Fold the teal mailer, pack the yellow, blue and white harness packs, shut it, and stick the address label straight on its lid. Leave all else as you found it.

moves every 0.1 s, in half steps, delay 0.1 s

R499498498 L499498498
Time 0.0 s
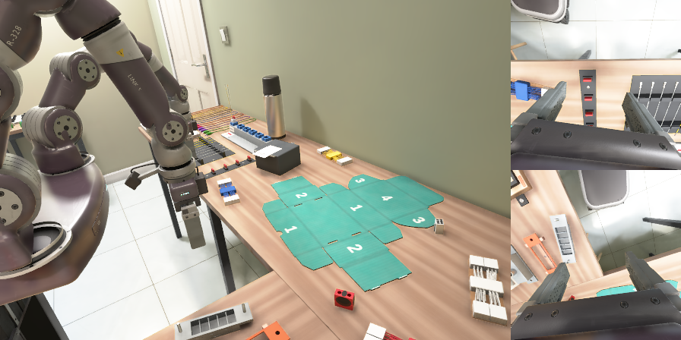C525 R453600395499600499468500595094e427479380 L420617551500600499468500595094e397509508

R499504498 L498504497
R498520497e503520500 L498518497e500520500
R499536496e500536500 L499534498e500536500
R499542496e499544498 L500542497e500544500
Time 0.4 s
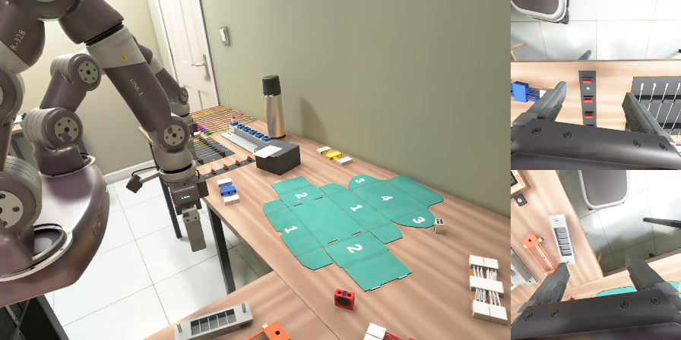C525 R452603395499600499468500595094e428481380 L420620550500600499468501595094e397511509

R499538498e497540500 L500536497e499540498
R499528498e496532498 L498526497e499530498
hold
hold
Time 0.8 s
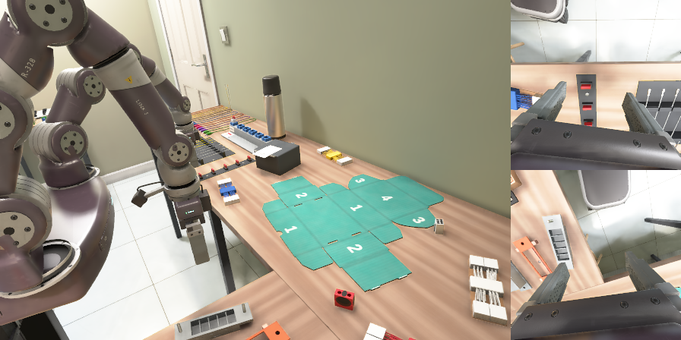C525 R453610395499600499468500595094e427490380 L420627551500600499468501595094e397519509

hold
hold
hold
R521520484504496502466 L507498455499496498466
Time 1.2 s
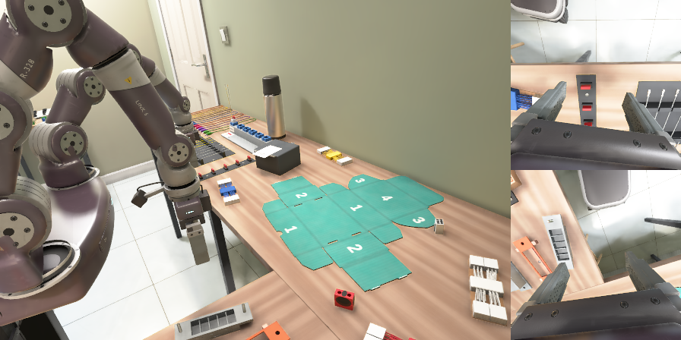C525 R453610395499600499468500595094e427490380 L420627551500600499468501595094e397519509

R544542472506490505500 L516498414496492498500
R558552464508488504500 L520496393494490499500
R560552463508486501500 L519496391493490498500
R559552466507486500500 L517498392493490498500
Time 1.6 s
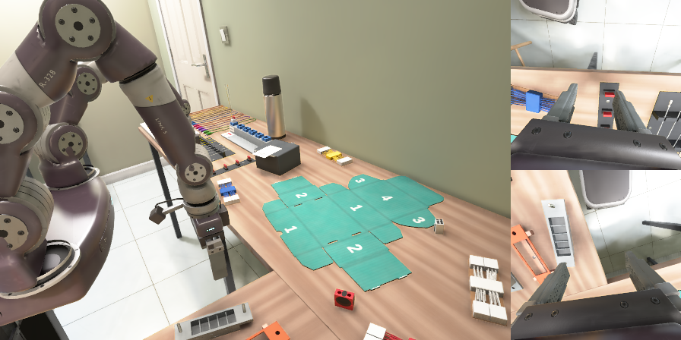C525 R462619391496600504462495592092e438496378 L423627534501600497463503593060e399514503

R555548469505488496500 L514498395493490498500
R533530481504492495500 L516498394492490499500
R510510490 L516498394493490500500
L516498394493490500500
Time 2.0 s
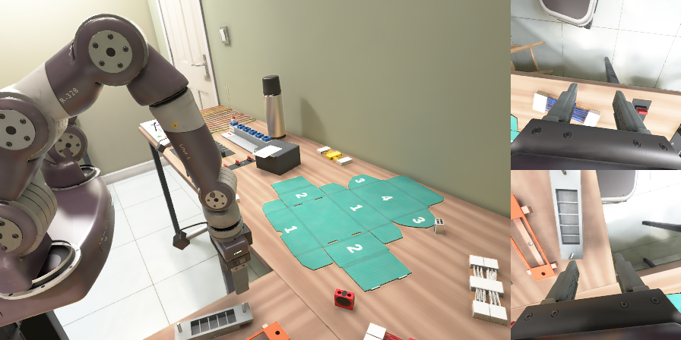C525 R471627386496600507455492589060e448504375 L427627512502600493456507590060e402509493

R499498498500500500500 L516496394493490500500
L517498392493490500500
L518498394493490500500
L516498394496496501500
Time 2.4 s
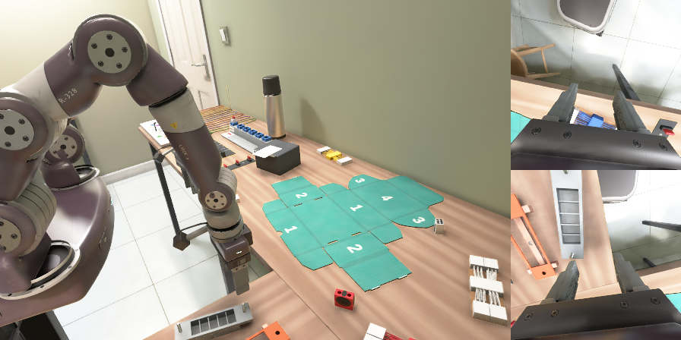C525 R471627386496600507455492589060e448504374 L430627491502599490450510586060e407505482

L517498395501502502500
L517498395504506499500
L517498395503508498500
L518496397504508495500
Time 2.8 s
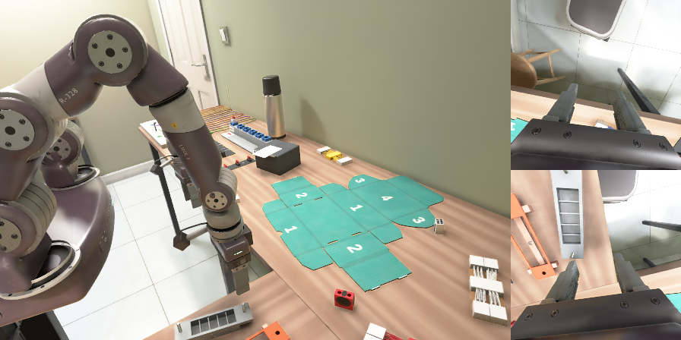C525 R471627386496600507455492589060e448504374 L434627469501600492451508587060e412503469

L518496404502508493500
L511496437
hold
hold
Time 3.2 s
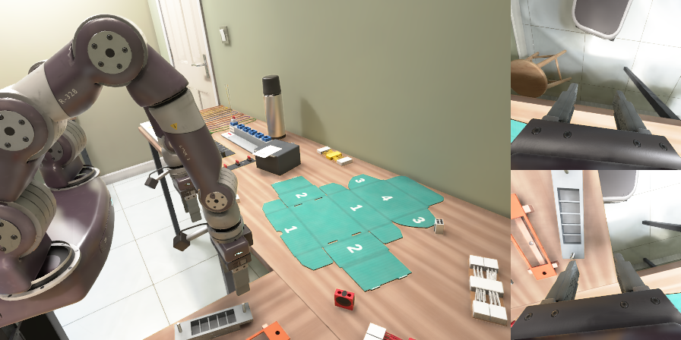C525 R471627385496600507455492589060e448504374 L436627453503600494455507589060e414503455

hold
hold
hold
R496498498 L498498497
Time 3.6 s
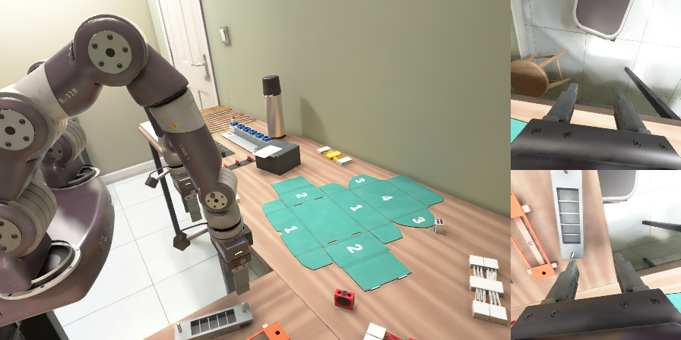C525 R471627386496600507455492589060e448504374 L437627454504600493455508589060e414503455

hold
hold
hold
R498498501 B503501499
B511504497
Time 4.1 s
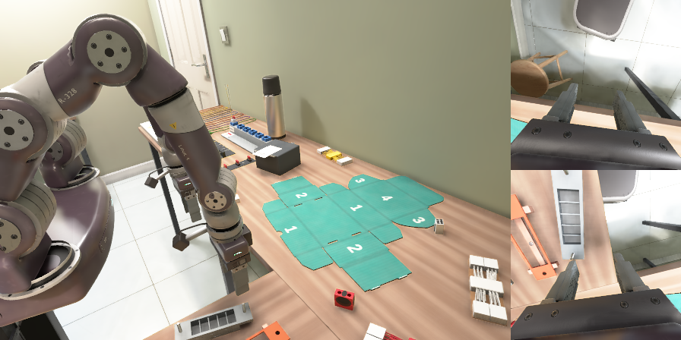C525 R471627385496600507455492589060e448504374 L437626453504600493455508589060e414503455

B523509493
R502500503 L504500505 B535514489
B546517486
B554520484
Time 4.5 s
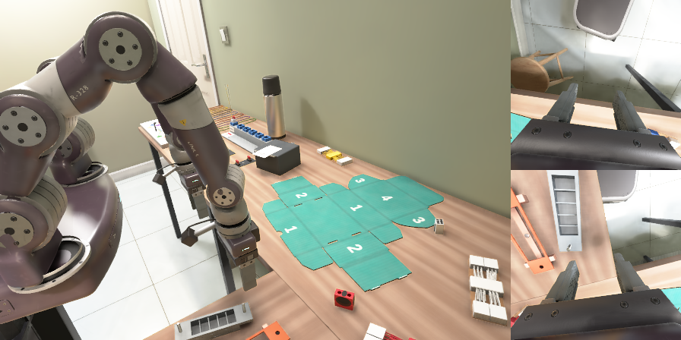C525 R476626389497600508457492590060e455504379 L444626457504600494456508590060e422502460

B559522483
B562523482
B561522482
B558521482
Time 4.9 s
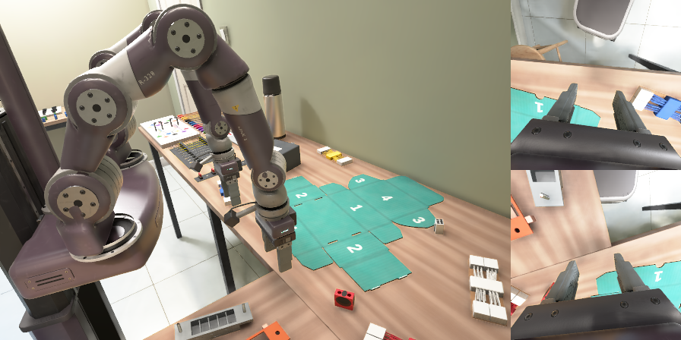C525 R497627400497600508461492592060e474504390 L468626470503600493461508592060e445502473

B552519484
B544517487
B533513490
B521508494
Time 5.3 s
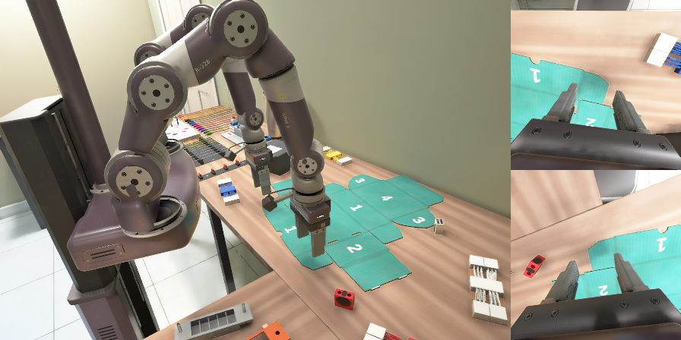C525 R516627409497600508465492593060e491504400 L490627480502600493465508593060e466502484

B509503497
hold
hold
hold
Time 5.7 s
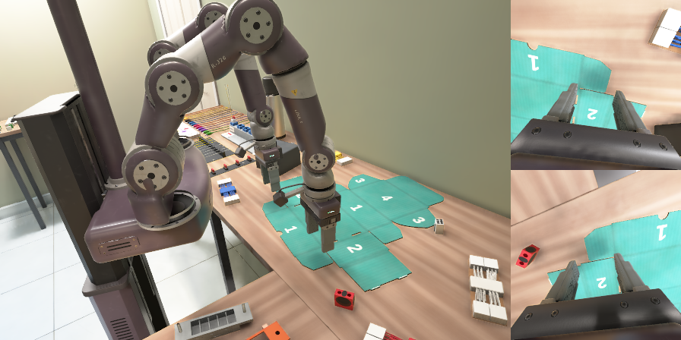C525 R520627411497600508466492594060e496504402 L495626482503600493466508594060e472502487

hold
hold
hold
hold
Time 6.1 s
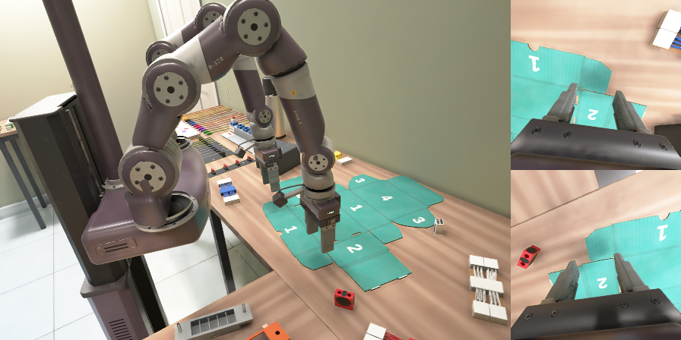C525 R520627410497600508467492594060e496504402 L495626482503600493466508594060e472502487

hold
R497528502 L500528503
R495560506500502500500 L502558506500502500500
R495574506 L502574506
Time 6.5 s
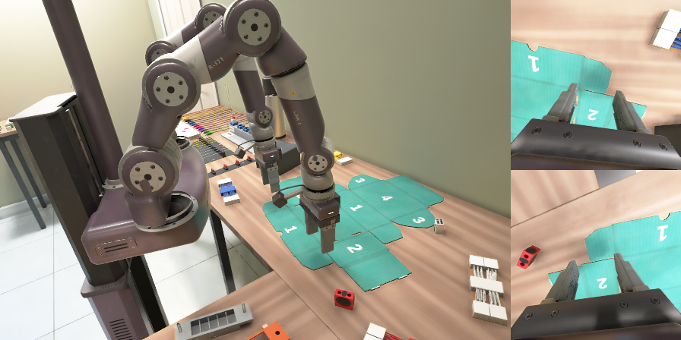C525 R519629411497600508466492594060e497506403 L494628482503600493466508594060e473504487

R495570506 L502570506
R495556504 L498554504
R496540501 L497538502
R497522500 L497520500
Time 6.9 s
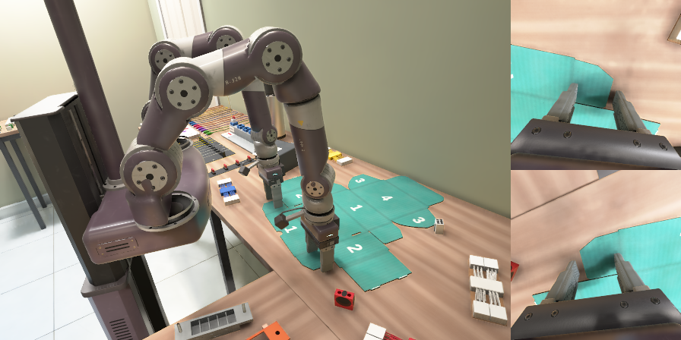C525 R519643412497600508467492594060e504518404 L495643483502600493467508594060e477518488

hold
hold
R493514508 L498514491
R490508513505502504500 L498508484
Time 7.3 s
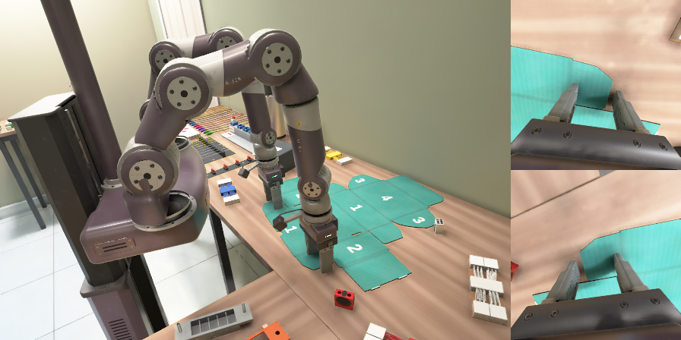C525 R519644412499600505467495594059e504518406 L495643484503600495467506594058e479518487

R488508514 L500508480
R489506516 L503504473492500499500
L505490476482498496500
L506474481472498493500
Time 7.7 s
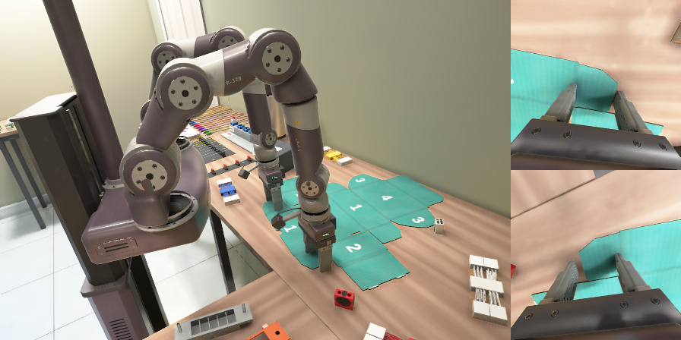C525 R518644413500600505467495594061e504518407 L495643482502600496468505595062e480518485

L508456484466498488500
L506448481465500486500
L510450473465500486500
L511454464464500489500
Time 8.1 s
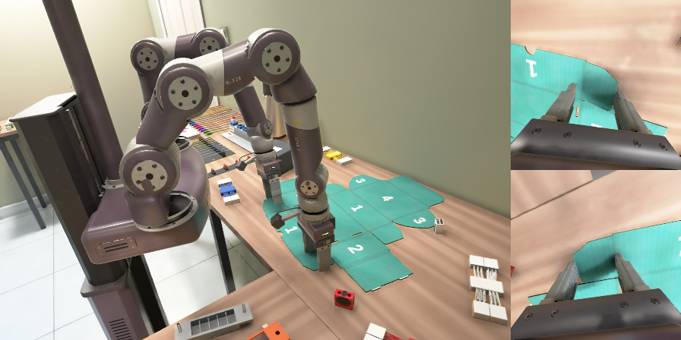C525 R518644414499600505467495594062e503518407 L496636479508597476469525592063e464516491

L514462455466500491507
L516470448467500489500e489504506
L518486444477500492500e506506495
L519504441488500497490
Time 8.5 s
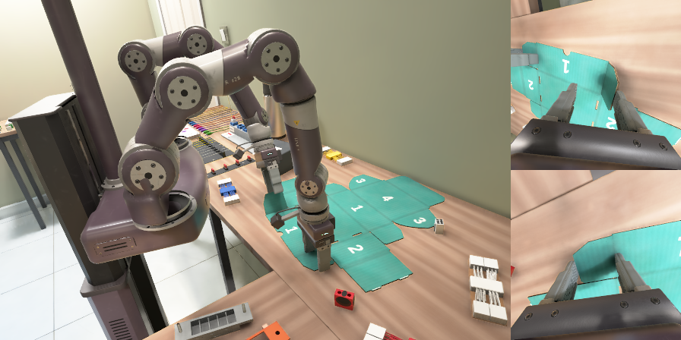C525 R518644414500600505467495594062e504518407 L498626473515589458471545585061e457514493

Re492508493 L516522448492500499486e522520483
L513536463493500498484
R496508505 L506548481
L503546488
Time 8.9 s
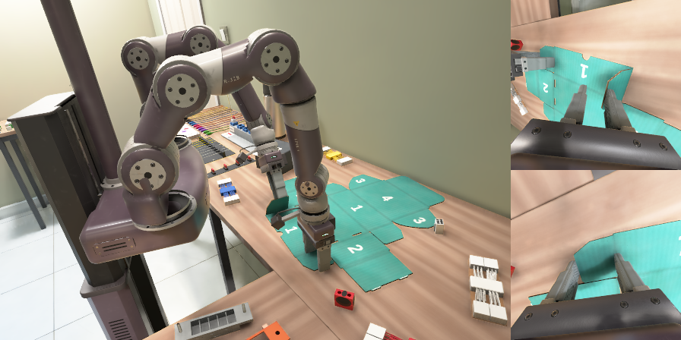C525 R518644413499600506467495594060e503518407 L501628464516587453472549582032e462516490

L499546486
L499544486
R494508509 L500532493
R494504515508500504500 L499518498
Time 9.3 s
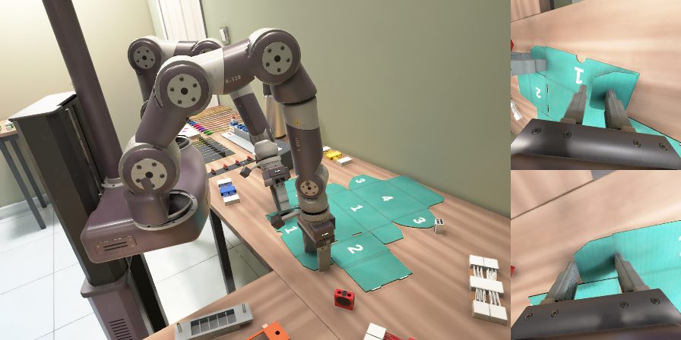C525 R518644413499600505467495594061e503518407 L502637461516586452472551582032e465524488

R494490515516500508500
R494474515526502511500
R496458518533502511500
R491450522536500511500
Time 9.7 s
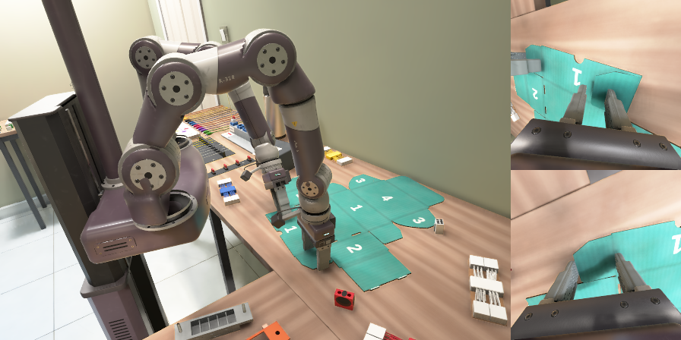C525 R517642414496599512468487594062e501517404 L502639461517587453472550582032e465525488

R489450528537498513500
R486454535535498514500 L498506494498500501500
R484462542535500514500
R481472549533500511500
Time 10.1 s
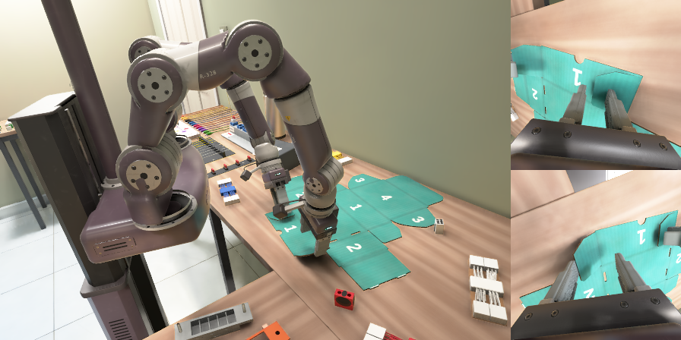C525 R516631418489594534469465588062e496513397 L502639461517587454472549583033e465525488

R479486556523500508500
R479502558512500506485
R481520552
R484536539507500502478
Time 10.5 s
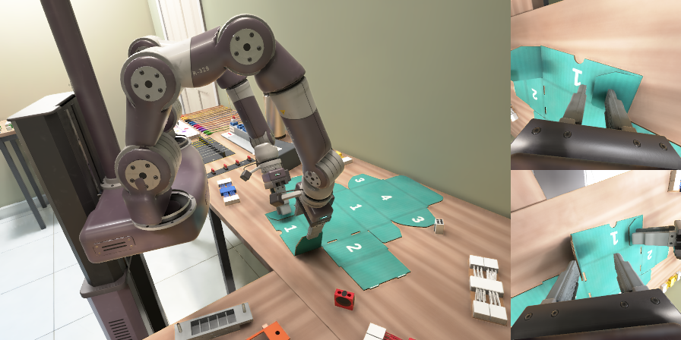C525 R513625427485588545471453583054e494511398 L502639461517587454472549583033e465525488

R491548522
R495546514
R496546511
R495544514
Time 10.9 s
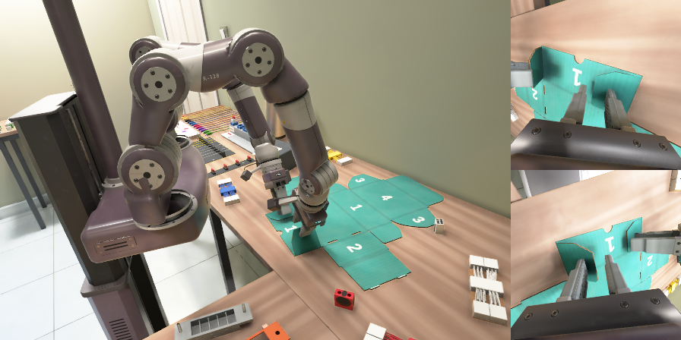C525 R511633433483587547472450582031e497518402 L503639461516587453472549582032e465525488

R496530511
R498508501 L496500498
R501464492 L494464505
R505424484499502498529 L492424516500500500528
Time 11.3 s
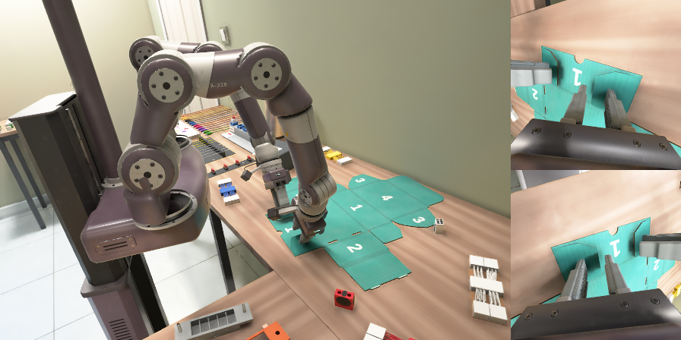C525 R510639434484587547472450582031e499523403 L503639461517587453472550582032e465525488

R515410464492500496500 L489410538510500503500
R529426446482500493500 L488428564518500507500
R554466432478500494500 L503470588522500509500
R576504428475500494500 L516508602523500510500
